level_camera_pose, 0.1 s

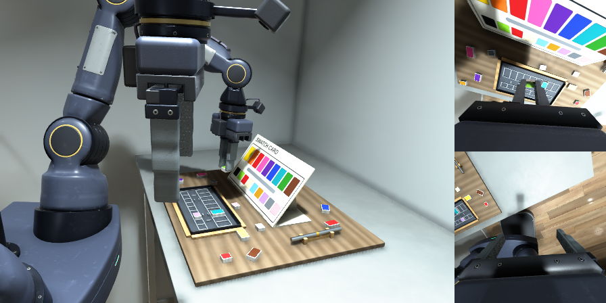R -47 118 317, 0 100 0, 1 0 -100, 110. L 9 289 778, -8 100 -6, 57 0 -82, 18. Base. Camera 406, 1 31 95, 100 -4 0
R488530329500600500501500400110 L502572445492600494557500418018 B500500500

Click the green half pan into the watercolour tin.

L491578446491599495542500409000
